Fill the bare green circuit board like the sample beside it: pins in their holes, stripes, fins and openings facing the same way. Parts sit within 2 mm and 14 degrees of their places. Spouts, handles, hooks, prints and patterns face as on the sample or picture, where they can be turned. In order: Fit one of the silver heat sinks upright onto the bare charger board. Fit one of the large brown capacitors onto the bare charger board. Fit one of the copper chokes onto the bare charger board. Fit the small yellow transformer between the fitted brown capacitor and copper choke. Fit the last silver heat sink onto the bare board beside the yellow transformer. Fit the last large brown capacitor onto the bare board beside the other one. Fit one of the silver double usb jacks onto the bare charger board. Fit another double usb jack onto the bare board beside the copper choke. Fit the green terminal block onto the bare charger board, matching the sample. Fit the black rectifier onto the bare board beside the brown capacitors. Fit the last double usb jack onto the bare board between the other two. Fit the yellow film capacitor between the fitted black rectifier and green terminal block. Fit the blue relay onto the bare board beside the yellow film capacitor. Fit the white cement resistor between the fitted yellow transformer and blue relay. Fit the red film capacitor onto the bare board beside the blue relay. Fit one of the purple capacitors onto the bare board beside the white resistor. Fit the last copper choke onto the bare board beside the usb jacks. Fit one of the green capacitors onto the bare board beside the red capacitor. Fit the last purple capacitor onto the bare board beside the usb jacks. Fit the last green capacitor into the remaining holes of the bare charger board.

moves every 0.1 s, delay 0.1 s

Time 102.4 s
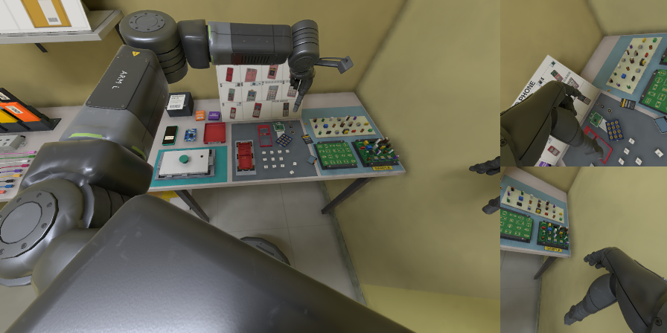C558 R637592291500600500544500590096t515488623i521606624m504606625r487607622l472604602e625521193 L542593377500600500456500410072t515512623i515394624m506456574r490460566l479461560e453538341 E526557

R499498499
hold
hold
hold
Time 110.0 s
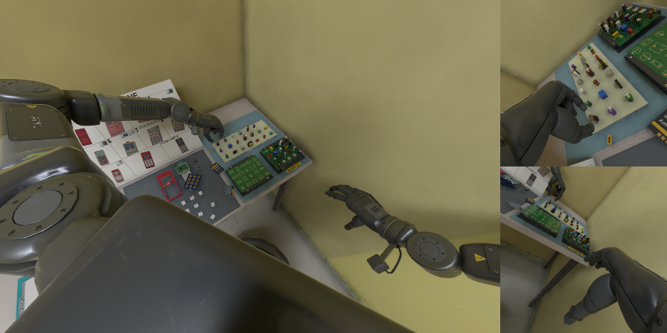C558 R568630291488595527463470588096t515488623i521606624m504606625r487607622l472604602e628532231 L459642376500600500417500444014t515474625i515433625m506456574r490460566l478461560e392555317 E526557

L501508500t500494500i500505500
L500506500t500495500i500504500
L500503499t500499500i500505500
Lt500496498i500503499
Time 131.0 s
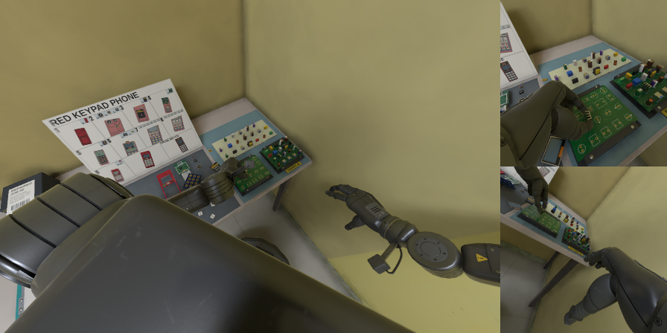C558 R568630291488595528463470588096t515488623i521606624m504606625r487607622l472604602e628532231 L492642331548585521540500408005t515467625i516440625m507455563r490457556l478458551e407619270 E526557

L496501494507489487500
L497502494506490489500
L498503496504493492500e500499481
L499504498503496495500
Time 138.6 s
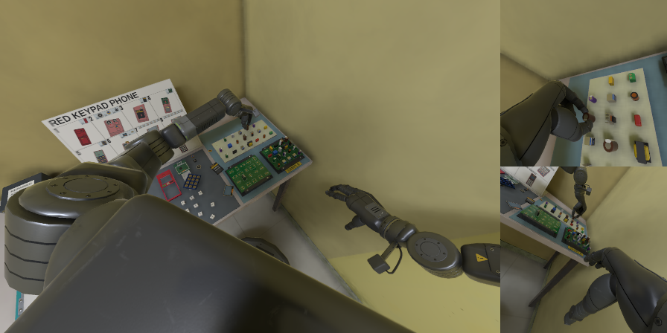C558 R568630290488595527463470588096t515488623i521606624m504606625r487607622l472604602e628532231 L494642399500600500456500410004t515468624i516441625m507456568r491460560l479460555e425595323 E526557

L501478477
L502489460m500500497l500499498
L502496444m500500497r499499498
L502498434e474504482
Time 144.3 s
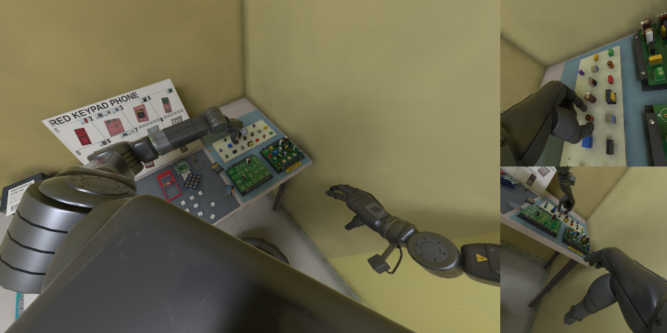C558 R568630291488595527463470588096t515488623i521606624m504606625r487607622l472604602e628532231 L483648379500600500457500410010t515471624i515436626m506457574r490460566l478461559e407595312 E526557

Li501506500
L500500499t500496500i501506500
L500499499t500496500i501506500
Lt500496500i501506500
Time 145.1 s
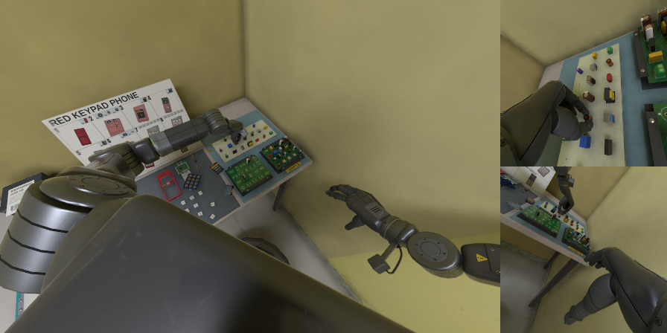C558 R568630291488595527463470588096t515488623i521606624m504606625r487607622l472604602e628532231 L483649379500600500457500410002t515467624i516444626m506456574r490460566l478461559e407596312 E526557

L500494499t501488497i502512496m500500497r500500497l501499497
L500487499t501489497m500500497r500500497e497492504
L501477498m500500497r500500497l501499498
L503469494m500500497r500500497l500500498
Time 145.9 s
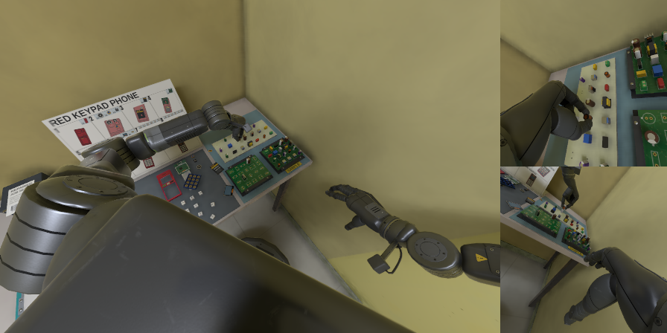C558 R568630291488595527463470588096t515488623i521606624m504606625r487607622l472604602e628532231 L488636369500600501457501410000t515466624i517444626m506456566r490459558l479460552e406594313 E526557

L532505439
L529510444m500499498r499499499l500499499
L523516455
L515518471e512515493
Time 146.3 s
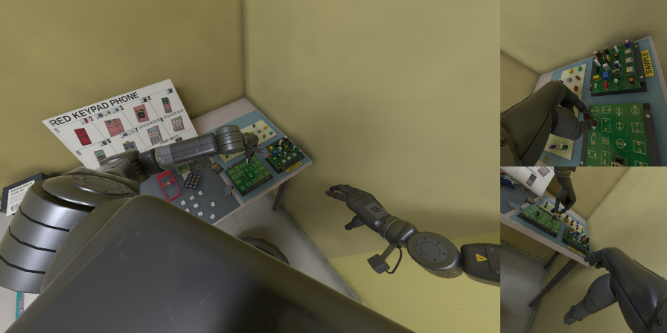C558 R568630291488595527463470588096t515488623i521606624m504606625r487607622l472604602e628532231 L501639344500600501457501410001t515466624i517444626m506456563r490459557l478459551e413604309 E526557

L507515486r500498499l500499500
L502509495499501500500
L500504499
hold
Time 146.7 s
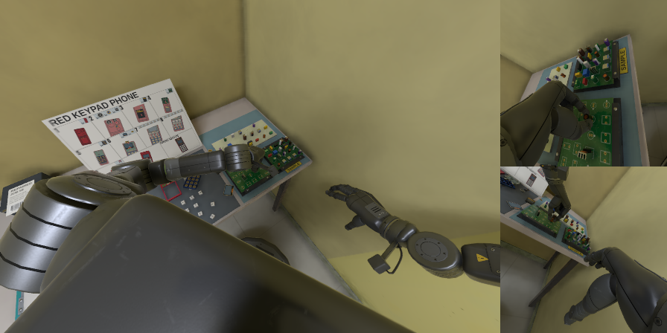C558 R568629291488595527463470588096t515488623i521606624m504606625r487607622l472604602e628532231 L504644338500600500456500410001t515466624i517444626m506455563r490457556l478458551e415606307 E526557

hold
hold
L499500501501499499500t503489496
L499500501502499499500
L499502501502500499500
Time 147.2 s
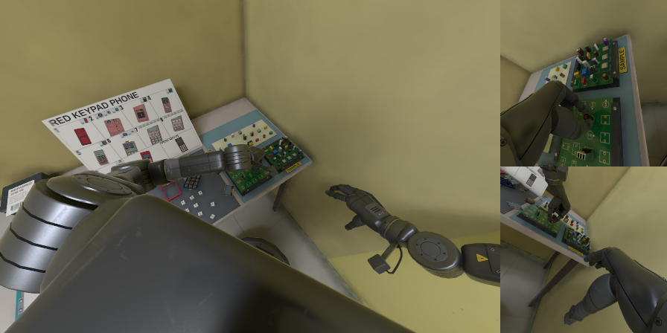C558 R568629291488595527463470588096t515488623i521606624m504606625r487607622l472604602e628532231 L504645338501600500457501410001t515466624i517444626m506455563r490457556l478458551e414606307 E526557

L500503500
L500505500
L500505500
hold
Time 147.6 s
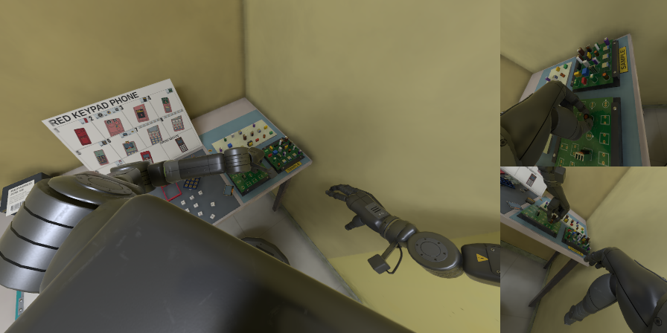C558 R568629291488595527463470588096t515488623i521606624m504606625r487607622l472604602e628532231 L504646339502600502457503410001t516466624i517444626m506455563r490457556l478458551e414607306 E526557

hold
hold
L499501500
L499499500
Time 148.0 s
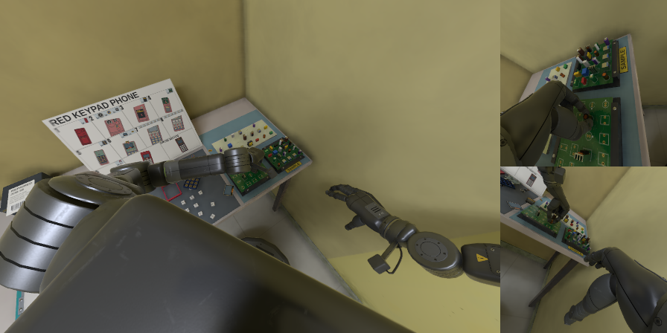C558 R568629291488595528463470588096t515488623i521606624m504606625r487607622l472604602e628532231 L504646339502600502457503410001t516466624i517445626m506455563r490457556l478458551e414607306 E526557

L499498500
L500497500
L500497500
hold
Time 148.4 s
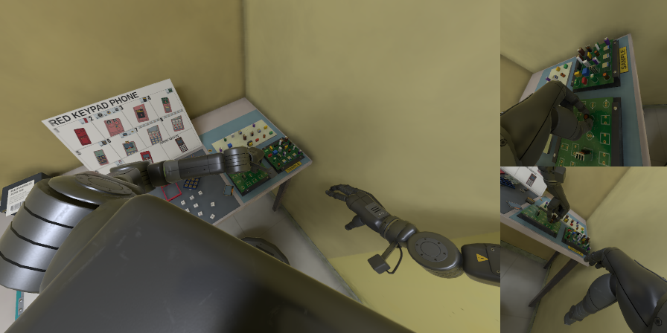C558 R568629291488595527463470588096t515488623i521606624m504606625r487607622l472604602e628532231 L504645339502600502457503410001t516466624i517444626m506455563r490457556l478458551e414607306 E526557

hold
hold
L499499500501500499500
L499499499503500499500
L499501499
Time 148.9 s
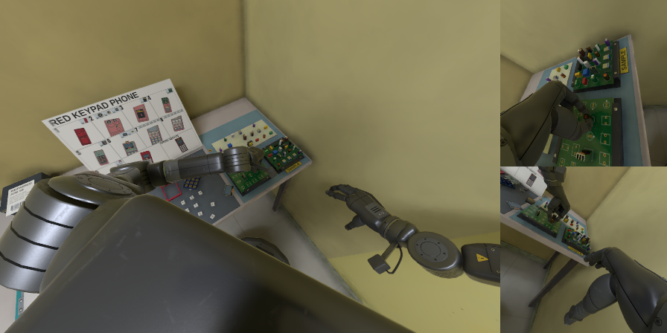C558 R568629291488595527463470588096t515488623i521606624m504606625r487607622l472604602e628532231 L504645339502600503457504410001t516466624i517444626m506455563r490457556l478458551e413607306 E526557

L500503500
L500504500
L500504500
L500503500
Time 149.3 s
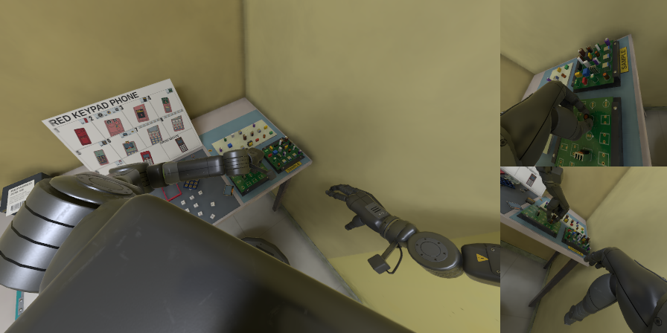C558 R568629291488595527463470588096t515488623i521606624m504606625r487607622l472604602e628532231 L504646338502600505456505410001t516466624i517444626m506455563r490457556l478458551e413607305 E526557

hold
hold
L499499500t501495499i500506498
L499498500t500501500i500501500
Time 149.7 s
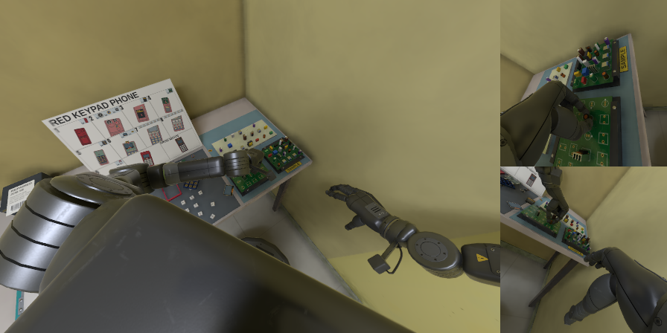C558 R568629291488595528463470588096t515488623i521606624m504606625r487607622l472604602e628532231 L504647339503600505457506410001t516466624i517444626m506455563r490457556l478458551e413607305 E526557

Li500499500
Lt500501500i500499500
L500498500t500501500i500498500
L500497500t500502500i500497500
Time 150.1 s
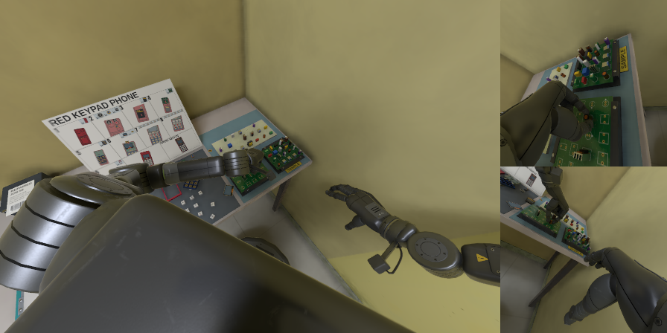C558 R568630291488595527463470588096t515488623i521606624m504606625r487607622l472604602e628532231 L504647338502600505457505410004t516468624i517443626m506455563r490457556l478458551e413607305 E526557

L500494500t500509500i499489499m500501504r500502504l501502502
L500490501t500512500i499486499l500501503
L499483505500502500500t500508500m500501508r500502507l501502505
L498479511499505500500t499502500i499495500m500500506l500501504
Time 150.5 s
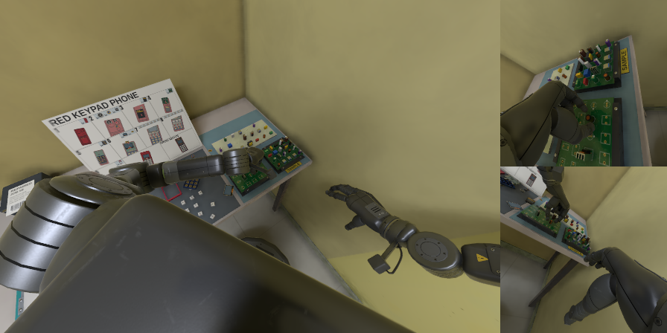C558 R568629291488595527463470588096t515488623i521606624m504606625r487607622l472604602e628532231 L504644339502600505457505410016t516476624i516433625m506456566r490459559l478459553e413607306 E526557

L495485528499511501500m500500506r500500504
L492493546498518501500r500500502l500500502
L489499559498524501500r500500502
L488503564498526501500l501500502
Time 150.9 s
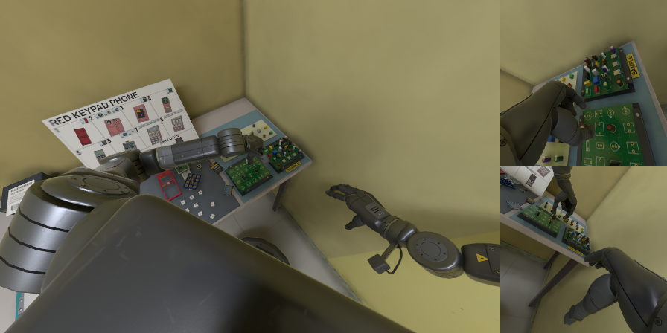C558 R568629291488595528463470588096t515488623i521606624m504606625r487607622l472604602e628532231 L502638350502600502442503419021t515478624i515428625m506457573r490459564l478460557e410598312 E526557

L490508556499522501500m500500501r500500501
L493511542500516500500
L496511522500509500500i500501500l500501501
L498507508500504500500
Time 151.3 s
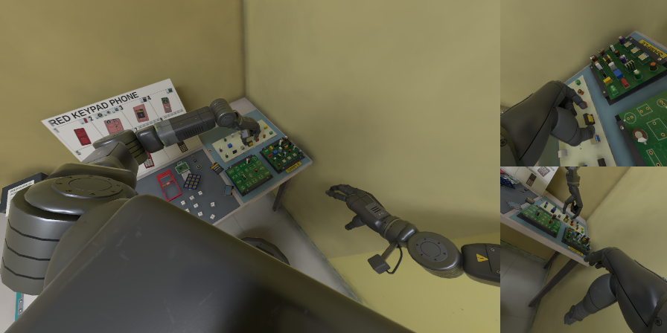C558 R568630290488595527463470588096t515488623i521606624m504606625r487607622l472604602e628532231 L498642373500600500419500441021t515478624i515428625m506457574r490459566l479460559e411590319 E526557

hold
L500500499
hold
hold
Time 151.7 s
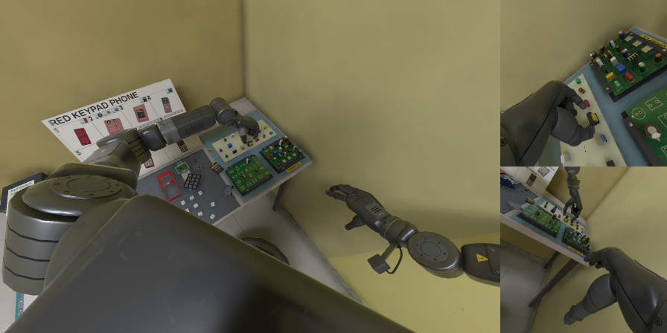C558 R568629291488595527463470588096t515488623i521606624m504606625r487607622l472604602e628532231 L498644376500600500417500444020t515478624i515428625m506457574r490459566l478461560e413590320 E526557

L500505499t500498500i500503500
L500509499t500496500i500505500
L500508499t500496500i500505500
L500504500t500496500i500505500
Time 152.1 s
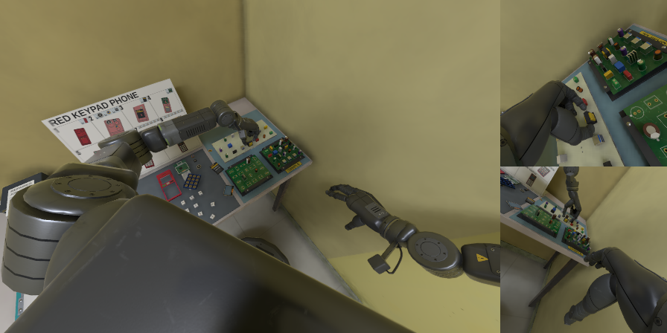C558 R568630290488595527463470588096t515488623i521606624m504606625r487607622l472604602e628532231 L498647376500600500417500444015t515474624i515432626m507457574r490459566l478461560e413591320 E526557

Lt500497500i500505500
L500500499t500497500i500506500
Lt500496500i500504500
Lt500497500i500504499
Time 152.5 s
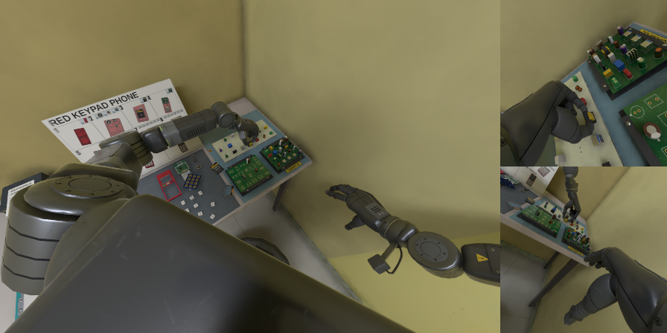C558 R568630291488595527463470588096t515488623i521606624m504606625r487607622l472604602e628532231 L498647376500600500417500444011t515472624i515436626m507457574r490459566l478461560e413592320 E526557

Lt501493498i501508497m500500497r500500498l501499498
L500498499t501489497i502512496r500500497
L500494499i502511497m500500497r500500497l501500497
L500488499t501488497i502511497m500500497r500500497l501500497
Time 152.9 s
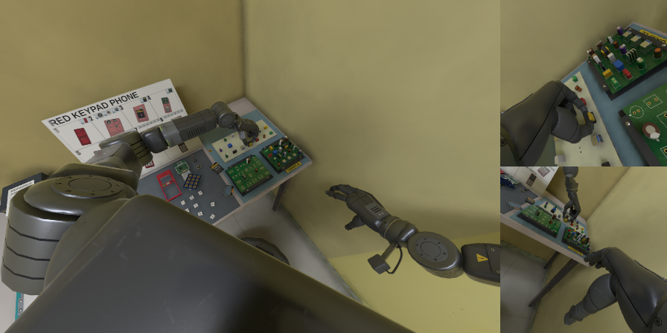C558 R568630290488595527463470588096t515488623i521606624m504606625r487607622l472604602e628532231 L498647376500600500417500444010t515472624i515438625m507457571r490459563l479461558e413591320 E526557

L500478495m500500497r500500497
L500471488m500500497r500500497l500500498
L502475470m500500497r500500497l500500498
L504485453
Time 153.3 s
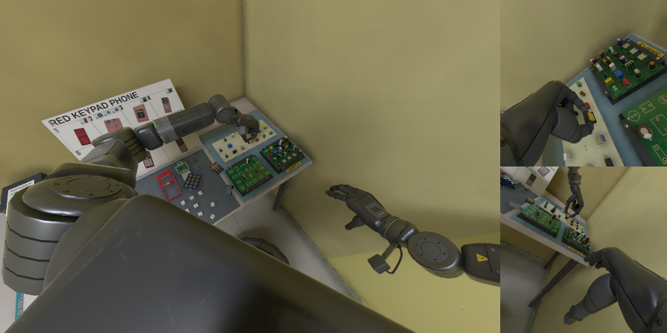C558 R568630290488595527463470588096t515488623i521606624m504606625r487607622l472604602e628532231 L498638372500600500417500444010t515472624i516438625m507456568r490460560l479461555e411589320 E526557

L504494443m500500497r500499497l500499498e483498489
L504498442e486500489
L503503457m500500497l500499498
L502507474
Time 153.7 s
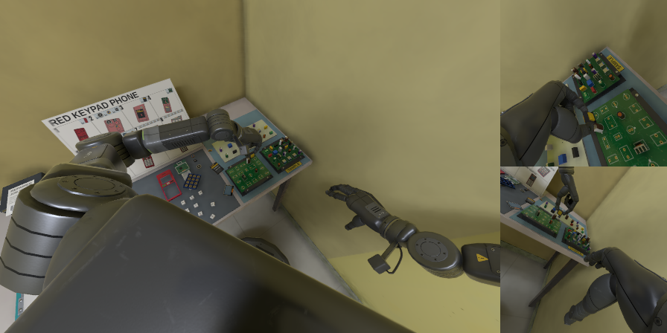C558 R568629291488595527463470588096t515488623i521606624m504606625r487607622l472604602e628532231 L500636347500600500417500444010t515472624i516438625m507456564r490459557l479459552e403589315 E526557

L501513489m500499498r499499499l500499499
L501516497
L500513500
L500507500
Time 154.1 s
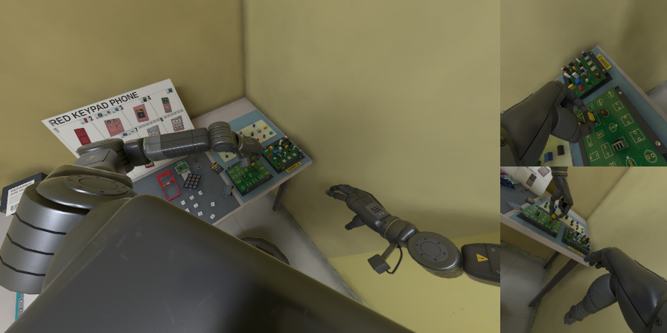C558 R568629291488595527463470588096t515488623i521606624m504606625r487607622l472604602e628532231 L500641344500600500417500444010t515472624i516438625m507455563r490458556l478459551e403591313 E526557

L500503500
hold
hold
L500500501500498500500
L500501501500497500500
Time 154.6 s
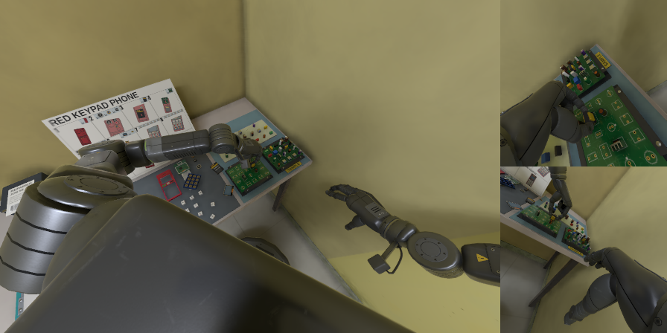C558 R568629291488595527463470588096t515488623i521606624m504606625r487607622l472604602e628532231 L500643344500600500417500444010t515472624i516438625m507455562r490458556l478459551e403592313 E526557

L500502500
L500503500
L500504500
L500504500
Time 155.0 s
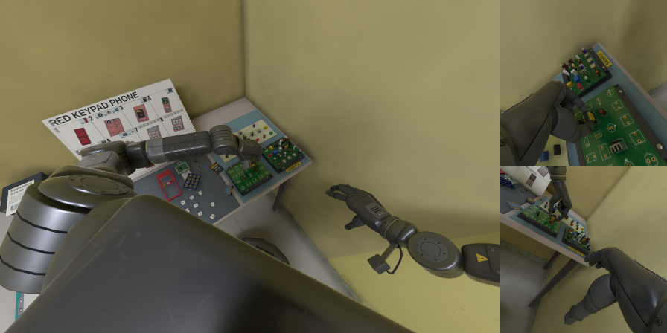C558 R568629291488595527463470588096t515488623i521606624m504606625r487607622l472604602e628532231 L500644344500600500419500442010t515472624i516438625m507455562r490458556l478459551e404593312 E526557

L500502499
hold
hold
Lt502488497r500499500
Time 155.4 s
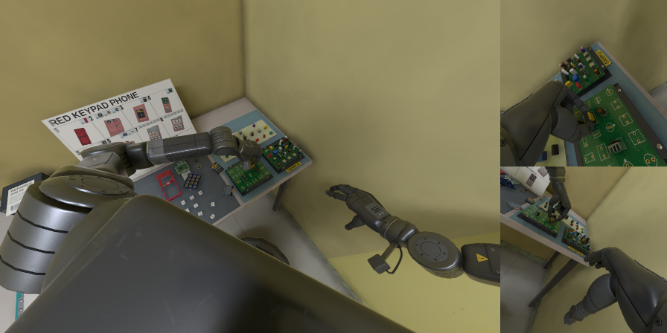C558 R568629291488595527463470588096t515488623i521606624m504606625r487607622l472604602e628532231 L500645344500600500419500442010t515471624i516438625m507455562r490458556l478459551e404593312 E526557

Lt502491498i501508498
Lt500497499i500503499
L500499500t500501500i500499500r500501500
L500498500t500501500i500499500
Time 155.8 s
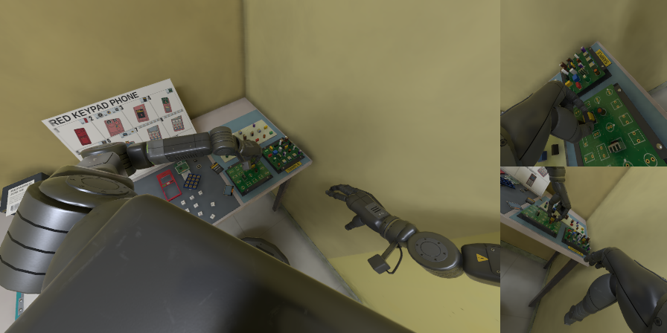C558 R568629291488595527463470588096t515488623i521606624m504606625r487607622l472604602e628532231 L500645344500600500419500442011t515472624i515437626m507455562r490457556l478458551e404593312 E526557

Lt500502500i500498500
L500498500t500502500i500498500
L500497500t500505500i500494500m500500502r500500501l500501501
L500494500i500494500m500501506r500502503l500501504
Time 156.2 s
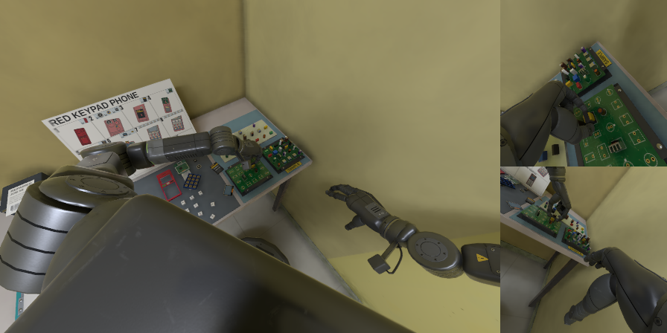C558 R568629291488595527463470588096t515488623i521606624m504606625r487607622l472604602e628532231 L500645344500600500419500442015t515475624i516434626m507455563r490458556l478459551e404593312 E526557

L500491500m500502507r500501506l500501503
L500488502t500501500m500501507l501501505
L499487507m499500505r500500503l501501504
L499490521m499499504r500500502l501501504
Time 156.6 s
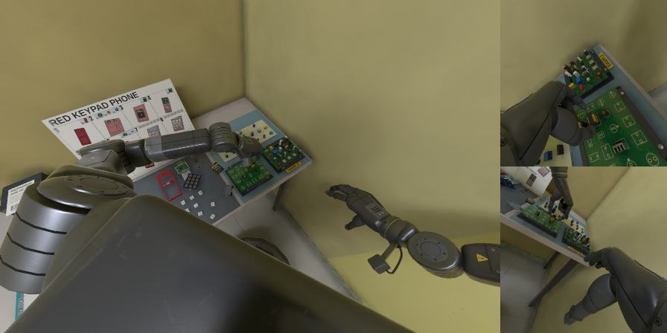C558 R568629291488595527463470588096t515488623i521606624m504606625r487607622l472604602e628532231 L500640346500600500419500442020t515478624i515429626m507457572r490460562l478461557e404591313 E526557

L499496537r500500502l500500502
L500499553500501500500r500500502
L500500565r500500502l500500501
L500500568500501500500
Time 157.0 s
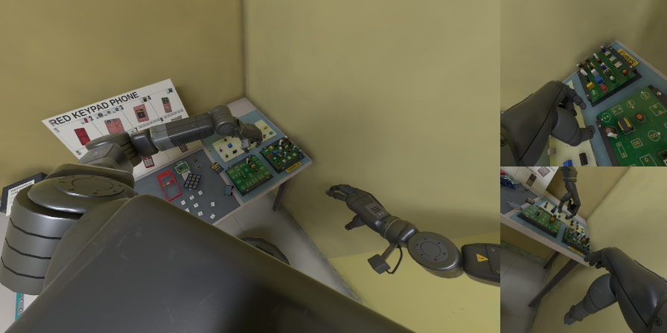C558 R568629291488595527463470588096t515488623i521606624m504606625r487607622l472604602e628532231 L500639364500600499418500443021t515478624i516428626m506456574r490460565l478461559e408590317 E526557

L499502564r500500501
L499506548501501500500
L499509532
L499509516
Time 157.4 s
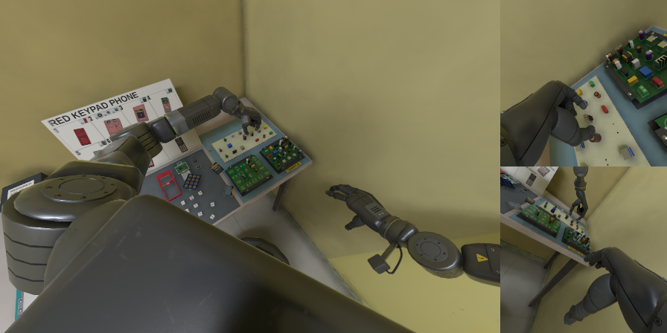C558 R568630290488595527463470588096t515488623i521606624m504606625r487607622l472604602e628532231 L500641388500600499417499444021t515478624i516428626m506456574r490460566l478461560e420589325 E526557

L500505505
L500502499
hold
hold
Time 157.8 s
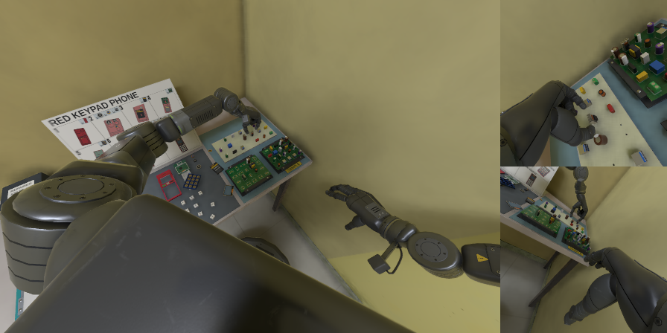C558 R568629290488595527463470588096t515488623i521606624m504606625r487607622l472604602e628532231 L500644391500600500417500444021t515478624i516428626m506456574r490460566l478461560e423590326 E526557

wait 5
L500504499t500495500i499506500
L500508499
L500508499i500506499
L500504499t500496500i500507499
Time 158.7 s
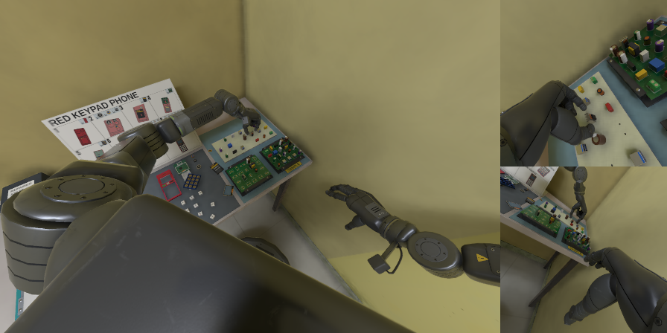C558 R568630290488595527463470588096t515488623i521606624m504606625r487607622l472604602e628532231 L500646391500600500417500444015t515474624i515433626m506456574r490460566l478461560e424591325 E526557

Lt500496500i500506500
Lt500496500
Lt500496500i501505500
Lt500496500i501506500
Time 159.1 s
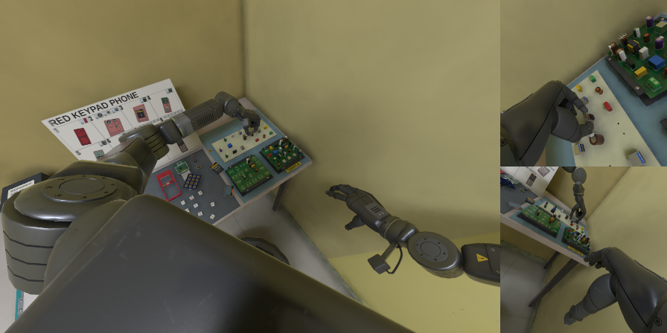C558 R568630290488595527463470588096t515488623i521606624m504606625r487607622l472604602e628532231 L500647391500600500417500444008t515470624i515439626m506456574r490460566l478461560e424591325 E526557

Lt500499500i500502500
Lt501495499i501506498m500500499r500500499l501500499
Lt501491497i502510496m500500497r500500497l501500497
L499498499t501488496i502511495
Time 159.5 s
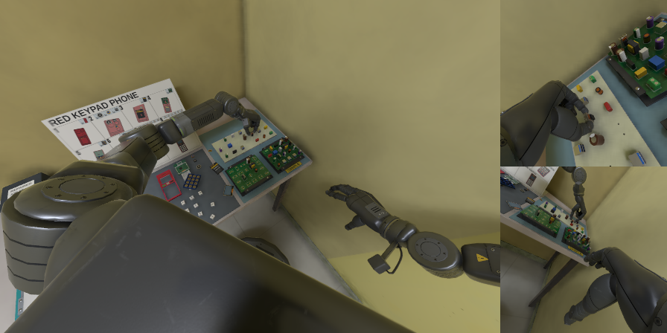C558 R568630290488595527463470588096t515488623i521606624m504606625r487607622l472604602e628532231 L500647391500600500417500444006t515469625i516441626m506456574r490460566l479461560e424591325 E526557

L499495499i501511496m500500497r500500497l501500497
L500490499t501488497i501512497m500500497r500500497
L500484497500502500500m500500497l501500498
L501480494500506500500i502512496m500500497r500500497l500500498
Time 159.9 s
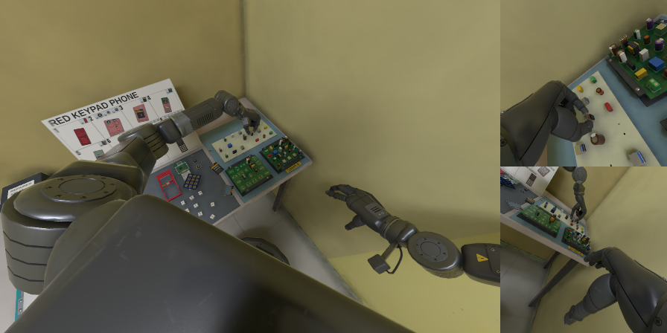C558 R568630290488595527463470588096t515488623i521606624m504606625r487607622l472604602e628532231 L500645391500600500417500444005t515468624i516441626m506456570r490460562l479461556e423591325 E526557

L502485486500515500500
L504493477500523500500m500500497r500499497l500500498
L505497470500530500500
L505499466500535500500m500500497l500499498
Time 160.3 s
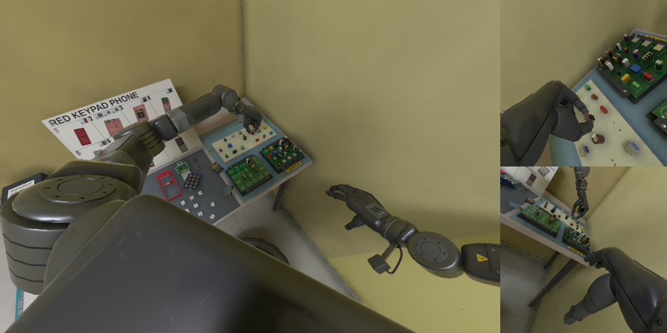C558 R568630290488595527463470588096t515488623i521606624m504606625r487607622l472604602e628532231 L501640385500600500407500462005t515469624i516442626m506456567r490460559l479461554e421589326 E526557

L505499465500537500500e504498503
L506499465499537500500m500499498r500499499l500499499
L506499465499537500500
L506499464499537500500
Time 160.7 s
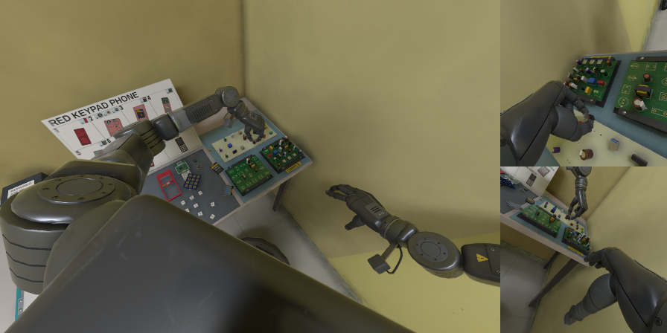C558 R568629290488595527463470588096t515488623i521606624m504606625r487607622l472604602e628532231 L503640370499600501401499516005t515469624i516442626m506455564r490459557l478460552e423588327 E526557

L506500465499537500500r499499499l500499499
L506501466499536500500
L505503470500531500500
L504506476500525500500
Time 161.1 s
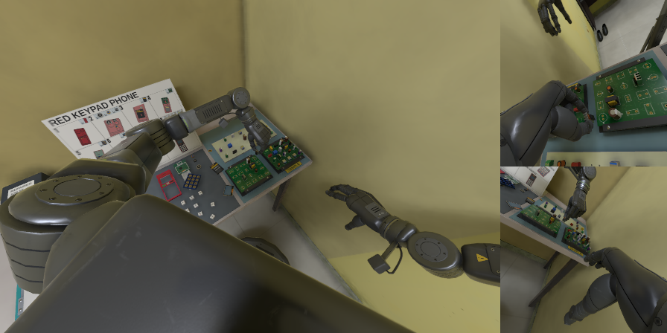C558 R568630290488595527463470588096t515488623i521606624m504606625r487607622l472604602e628532231 L506640355500600500425500566006t515469624i516442626m506455563r490458556l478459551e429589328 E526557

L502506485500516500500
L501504493499507500500
hold
hold
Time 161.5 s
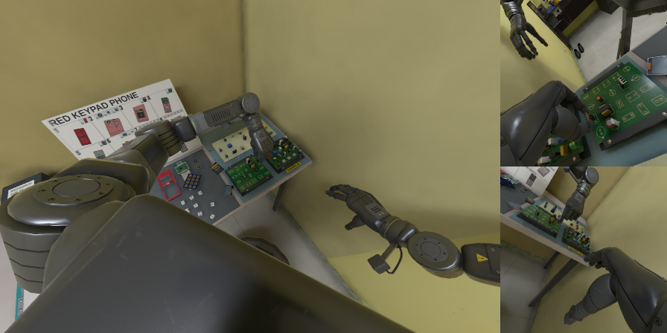C558 R568630290488595527463470588096t515488623i521606624m504606625r487607622l472604602e628532231 L507643348500600500444501583006t515469624i516442626m506455563r490458556l478459551e434591329 E526557

L499499499
hold
hold
L500500499500499501500
L499500499500498501500
